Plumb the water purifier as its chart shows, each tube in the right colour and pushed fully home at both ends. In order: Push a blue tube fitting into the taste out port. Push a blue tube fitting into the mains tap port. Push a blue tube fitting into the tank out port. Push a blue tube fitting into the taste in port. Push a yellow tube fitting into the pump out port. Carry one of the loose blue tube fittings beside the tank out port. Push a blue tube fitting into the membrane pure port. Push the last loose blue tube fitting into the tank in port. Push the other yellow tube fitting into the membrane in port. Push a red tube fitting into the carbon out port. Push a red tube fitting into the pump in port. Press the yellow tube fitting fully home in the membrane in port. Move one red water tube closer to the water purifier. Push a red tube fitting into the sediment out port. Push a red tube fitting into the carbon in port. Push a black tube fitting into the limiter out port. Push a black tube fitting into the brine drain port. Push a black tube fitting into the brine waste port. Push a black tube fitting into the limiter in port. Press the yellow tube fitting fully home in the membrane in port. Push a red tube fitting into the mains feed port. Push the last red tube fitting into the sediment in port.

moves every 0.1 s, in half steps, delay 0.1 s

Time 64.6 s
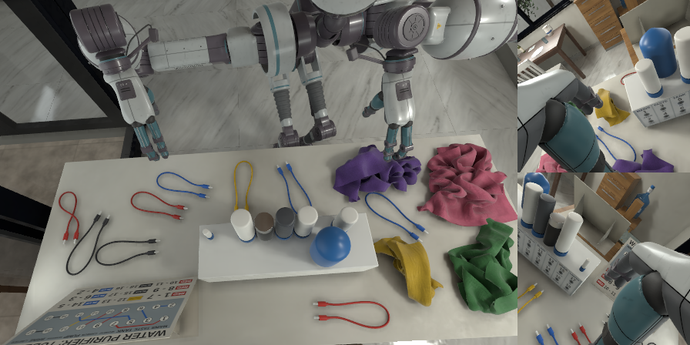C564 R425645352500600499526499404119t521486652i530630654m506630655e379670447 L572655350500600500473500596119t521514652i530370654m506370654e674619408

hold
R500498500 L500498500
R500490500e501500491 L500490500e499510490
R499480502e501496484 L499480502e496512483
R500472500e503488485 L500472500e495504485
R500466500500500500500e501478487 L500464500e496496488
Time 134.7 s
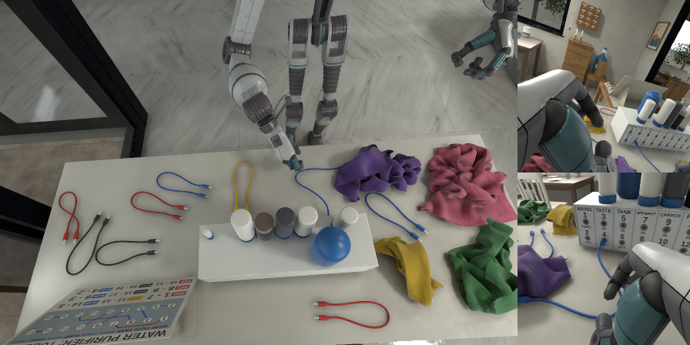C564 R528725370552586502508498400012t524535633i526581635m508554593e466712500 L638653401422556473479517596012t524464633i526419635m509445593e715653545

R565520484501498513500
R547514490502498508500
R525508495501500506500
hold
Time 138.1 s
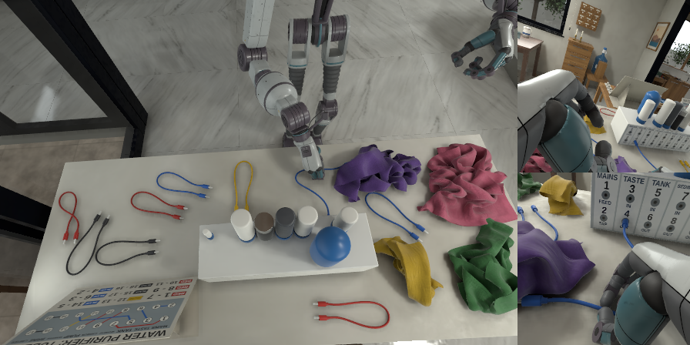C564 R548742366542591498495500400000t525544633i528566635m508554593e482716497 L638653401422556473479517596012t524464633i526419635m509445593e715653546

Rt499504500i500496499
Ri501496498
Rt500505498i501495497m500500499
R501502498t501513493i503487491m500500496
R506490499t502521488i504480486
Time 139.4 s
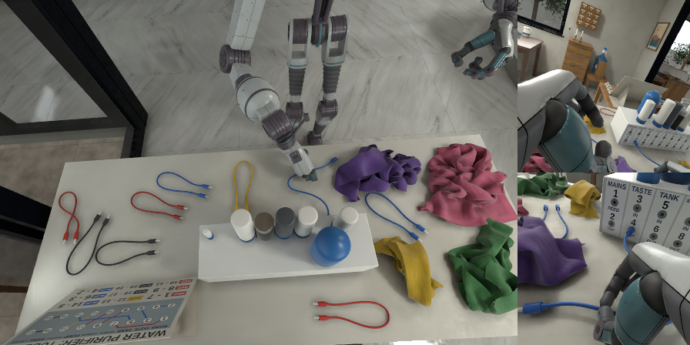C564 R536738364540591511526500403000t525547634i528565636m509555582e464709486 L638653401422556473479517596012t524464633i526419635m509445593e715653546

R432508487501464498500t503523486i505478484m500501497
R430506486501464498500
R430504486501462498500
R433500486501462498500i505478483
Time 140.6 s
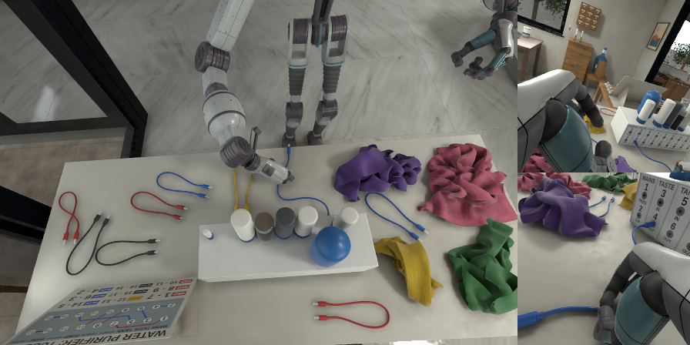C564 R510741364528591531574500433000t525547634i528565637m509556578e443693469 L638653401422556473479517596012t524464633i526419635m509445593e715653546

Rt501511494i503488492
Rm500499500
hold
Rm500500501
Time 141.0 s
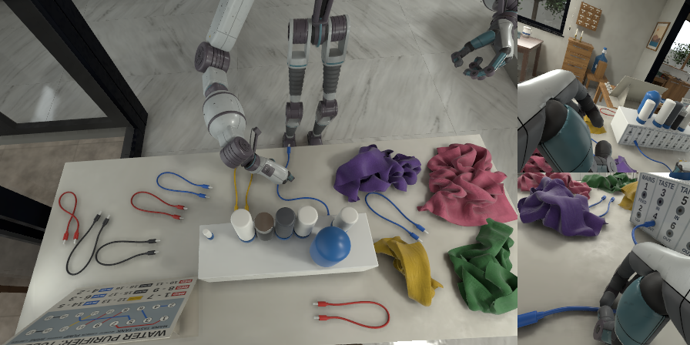C564 R510741364528591531574500433000t525547634i528565637m509556577e443693469 L638653401422556473479517596012t524464633i526419635m509445593e715653546

Rt500506496i501495495m500499504
Rt500496498i500506497m500499510
Rt499490500i498514499m500501510
Rt499488501i498515500m500500509
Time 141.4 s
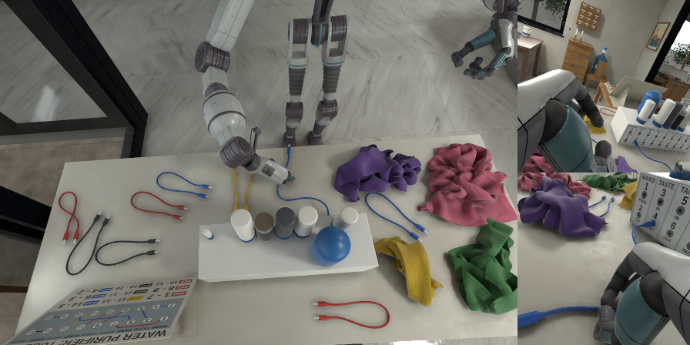C564 R510741364528591532574500433000t525546632i528568634m509554584e443693469 L638653401422556473479517596012t524464633i526419635m509445593e715653546

Rt500492501i499510501m500500506
Rt500497500m500499505
hold
Rm500500501
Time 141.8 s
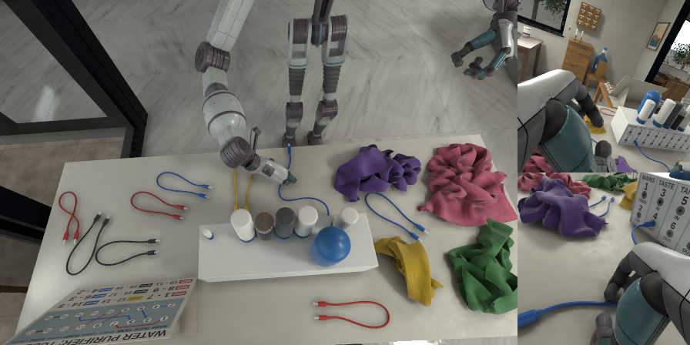C564 R510741364528591531574500433012t524536633i526581635m509554593e443693469 L638653401422556473479517596012t524464633i526419635m509445593e715653546

hold
R500498500
R500486500
R497472498
R490462489
R483458482
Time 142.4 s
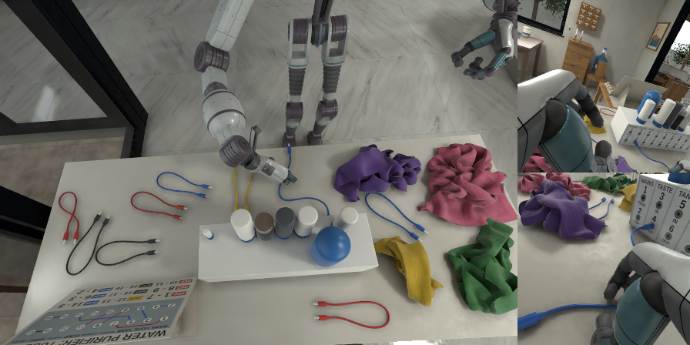C564 R510738364528591531574500433012t524536633i526581635m509555593e443692469 L638653401422556473479517596012t524464633i526419635m509445593e715653546

R481464478
R483474482
R490486489
hold
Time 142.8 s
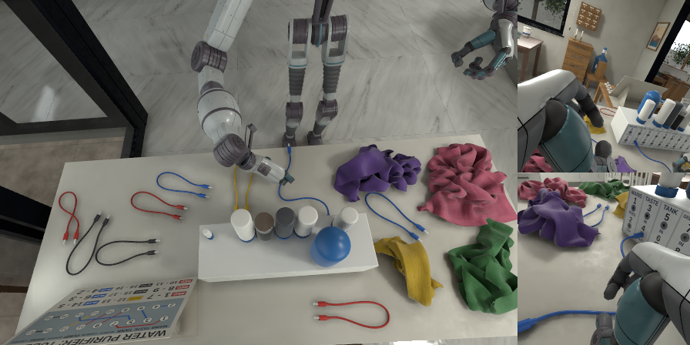C564 R506730359528591531574500433012t524536633i526581635m509555593e441689465 L638653401422556473479517596012t524464633i526419635m509445593e715653546

hold
hold
R504500505502492497500
R508500510506486494500
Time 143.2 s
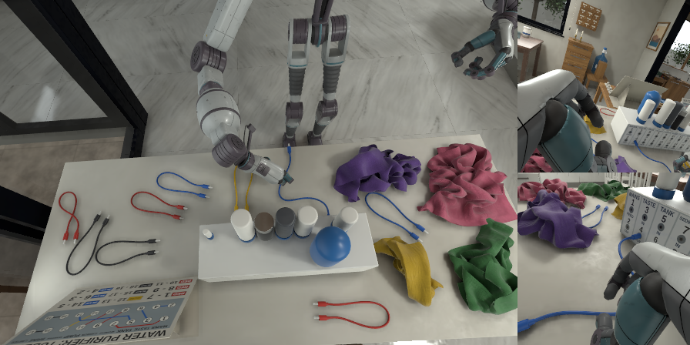C564 R506730359528591532575500434012t524536633i526581635m509555593e441689465 L638653401422556473479517596012t524464633i526419635m509445593e715653546

R514500516509478494500
R515500521510472492500
R517502525513468491500
R520502527514468493500
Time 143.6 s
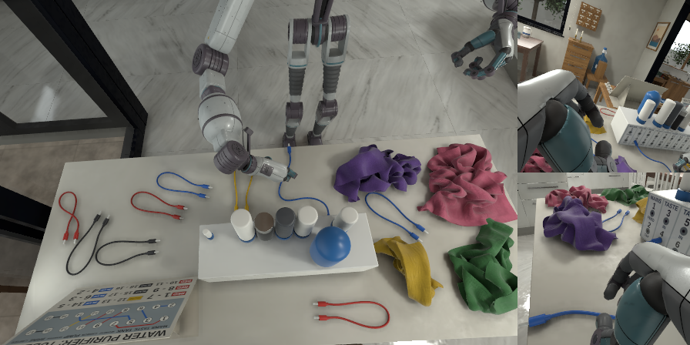C564 R509730365526586544587499450012t524536633i526581635m509555593e444688459 L638653401422556473479517596012t524464633i526419635m509445593e715653545

R523500527516466494500
R520502527518464495500
R520502527518464495500
R523502527517466496500
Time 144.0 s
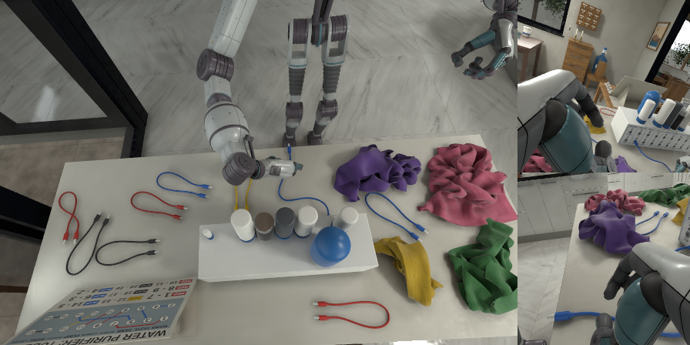C564 R514730371517579559596500474012t524536633i526581635m509555593e450687450 L638653401422556473479517596012t524464633i526419635m509445593e715653546

R520500525516468498500e525486457
R518500524516470498500e514478456
R513500518513476499500e507478464
R509500513509484501500e507484474
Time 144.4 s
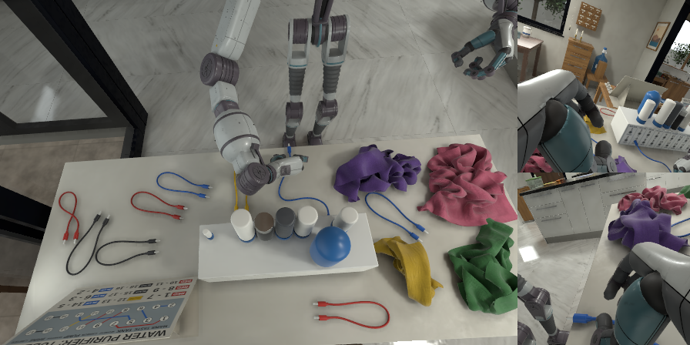C564 R517730377505573568600500493012t524536633i526581635m509555593e454685444 L638653401422556473479517596012t524464633i526419635m509445593e715653545

R506500506504492500500e504490486
hold
R499502502
hold
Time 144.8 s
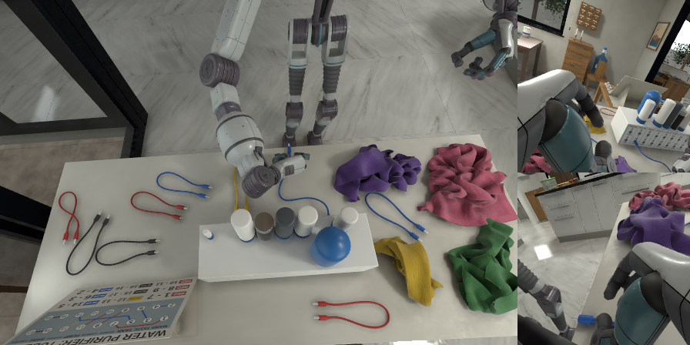C564 R518730378501571571600500498012t524536633i526581635m509555593e454682440 L638653401422556473479517596012t524464633i526419635m509445593e715653546

hold
hold
Re493492496
Re479476489
Re469462482
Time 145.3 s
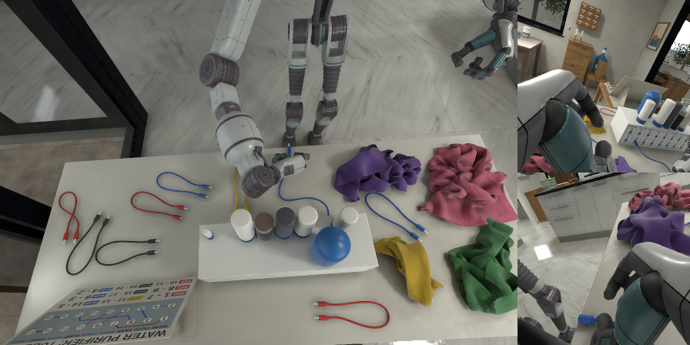C564 R517730378501571571600500498012t524536633i526581635m509555593e454682440 L638653401422556473479517596012t524464633i526419635m509445593e715653546

R500500500e468458479
Re470458481
Re472458480
Re475458479
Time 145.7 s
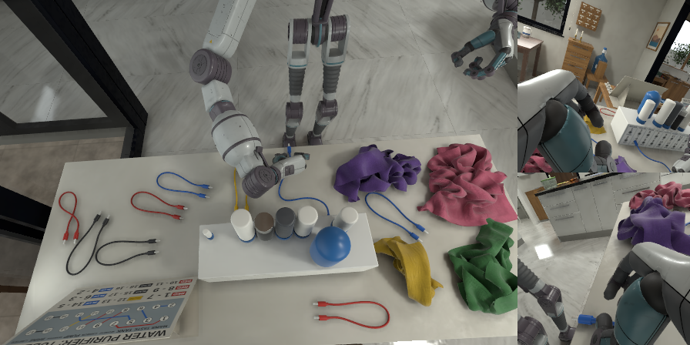C564 R517730378501571571600500498012t524536633i526581635m509555593e446671435 L638653401422556473479517596012t524464633i526419635m509445593e715653546

Re476458478
R500500500e481458478
Re482458479
Re487466482
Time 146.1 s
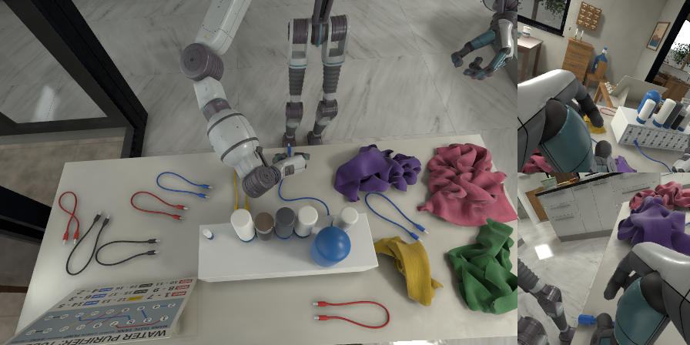C564 R517731378501571571600500498012t524536633i526581635m509555593e443664431 L638653401422556473479517596012t524464633i526419635m509445593e715653546

hold
hold
hold
R500510514500498500500
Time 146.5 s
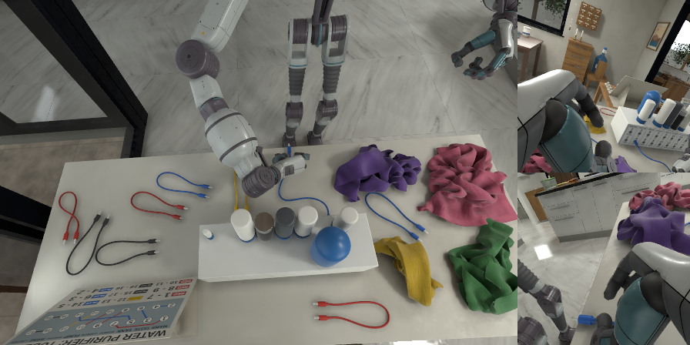C564 R517730378501571570600500498012t524536633i526581635m509555593e441660429 L638653401422556473479517596012t524464633i526419635m509445593e715653546

R502520530502494501500
R503528540502494501500
R502528537500494500500
R500532529
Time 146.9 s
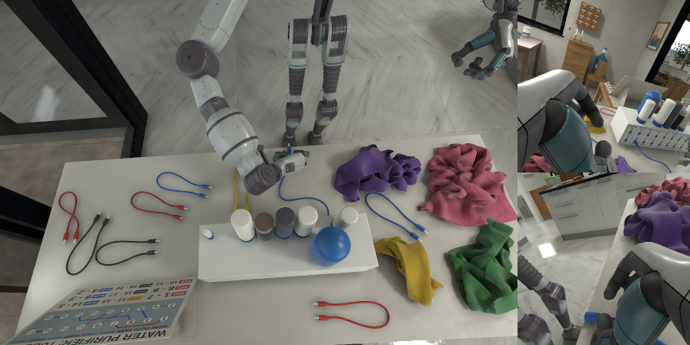C564 R518734383499571571600500501012t524536633i526581635m509555593e440662431 L638653401422556473479517596012t524464633i526419635m509445593e715653546

R501530520
R502524508
R501518503500498500500
R500514500
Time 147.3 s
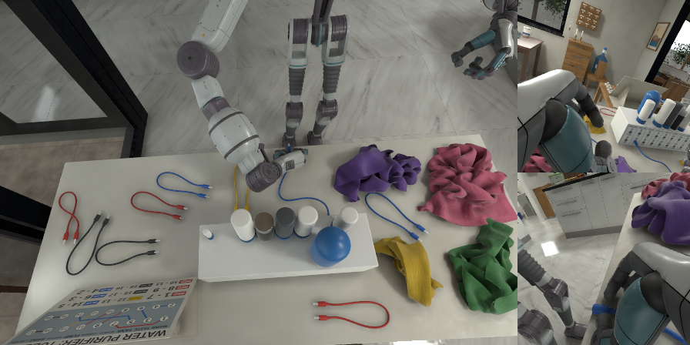C564 R518740388498571571600500503012t524536633i526581635m509555593e440664434 L638653401422556473479517596012t524464633i526419635m509445593e715653546

R500514500500500500500
R500510500
hold
hold
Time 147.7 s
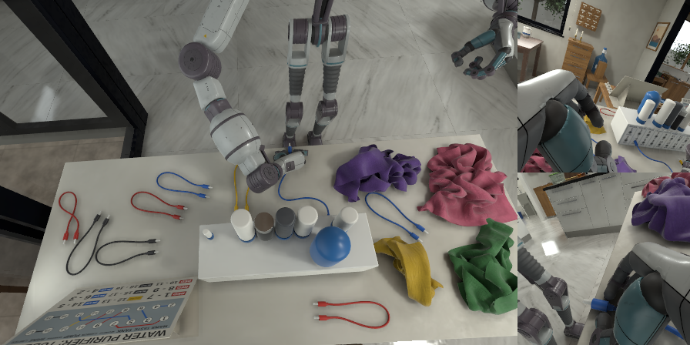C564 R518742388498571571600500503012t525536633i526581635m509555592e441665433 L638653401422556473479517596012t524464633i526419635m509445593e715653546

hold
R500506500t499501501i500498500
R499504502t499504500i500495500
hold
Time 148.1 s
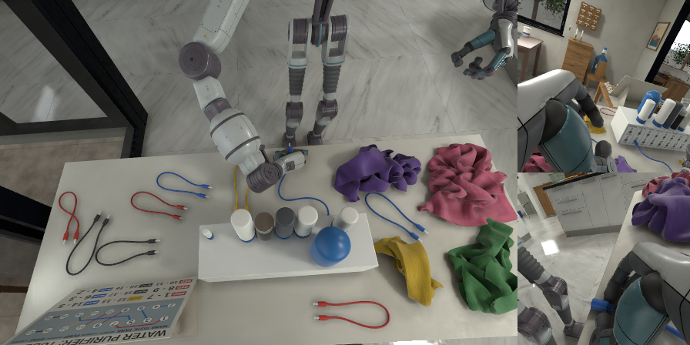C564 R518742388497571570600500503011t525536633i526580635m509554592e441665434 L638653401422556473479517596012t524464633i526419635m509445593e715653546

R500504500i501495500
Rt499502500i501495500
Ri501495500
Rt499503500i500495500
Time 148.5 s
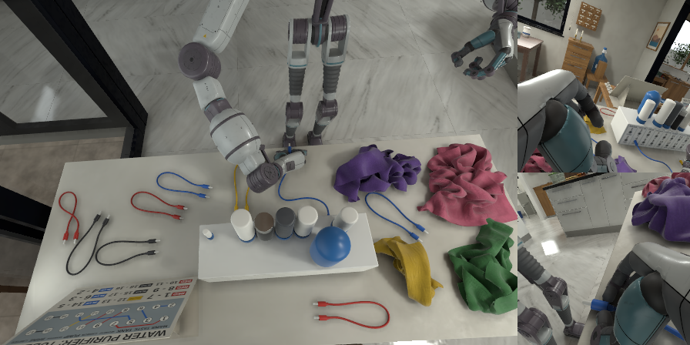C564 R518742388497571570600500503005t525539633i527574635m509554592e441665434 L638653401422556473479517596012t524464633i526419635m509445593e715653546

R500502500t499504500i499500500
Rt499500500i500499499
Rt501508496i502491495m500500499
Rt501516492i503483491m500500496
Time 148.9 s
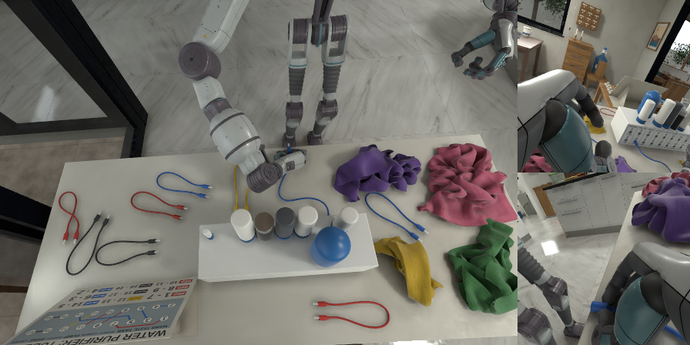C564 R518742388498571571600500503002t525541633i527572635m509554592e441665434 L638653401422556473479517596012t524464633i526419635m509445593e715653546

Rt502522488i504479487
Rt502521489m500500496
R499500502i504480488m500500496
R497488508t503522489m500500496e487488501
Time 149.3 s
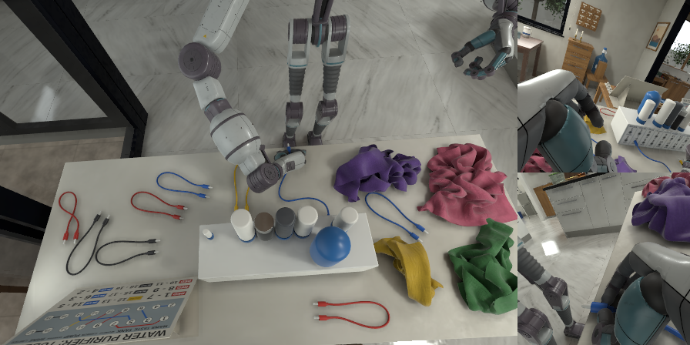C564 R518742388498571571600500503000t525542633i528570635m509555587e441665434 L638653401422556473479517596012t524464633i526419635m509445593e715653546

R500472512500504500500t502520490m500500496
R501460506500512500500t502516492i503484491m500500496
R502462501500522500500t501512494i502487493m500500496
R501472487498530499500m500500496
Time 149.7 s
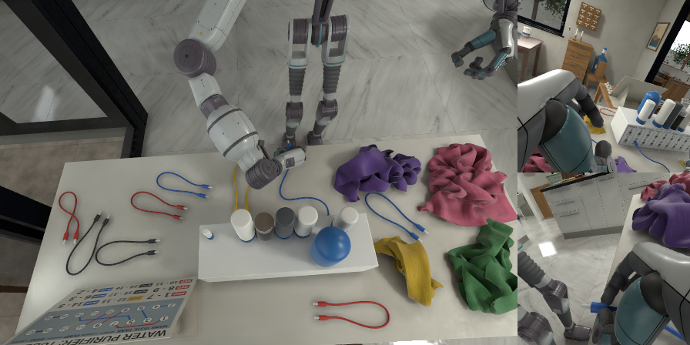C564 R518736389501571571600501498000t524542633i527570636m509555582e434662437 L638653401422556473479517596012t524464633i526419635m509445593e715653546

R502482475498536499500t501511495i502489494
R502488471498538499500t502513493i502487492m500501498
R502488471498538499500t502516492i503485491
R504488472498540499500t503518491i504483490e467488529
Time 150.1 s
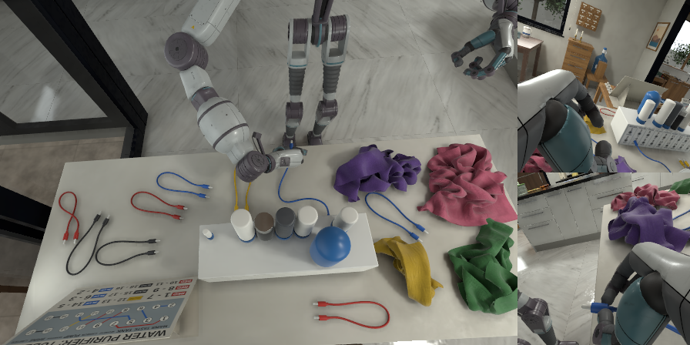C564 R520731384519572567596500472000t524542633i527570636m509556578e428661443 L638653401422556473479517596012t524464633i526419635m509445593e715653546

R504488472497540501500t503520490i504481488
R504488472497538501500t504522488i505479486
R506490473497538501500t503522488
R504490472497540501500
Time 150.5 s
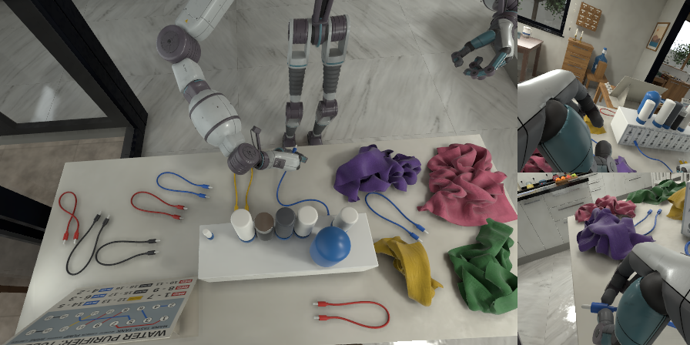C564 R521729378534573560587500450000t524542633i527570636m509556578e423659447 L638653401422556473479517596012t524464633i526419635m509445593e715653546

R504490472499540502500
R504490472499538502500
R504488472496538502500
R504490472496540502500e474478519
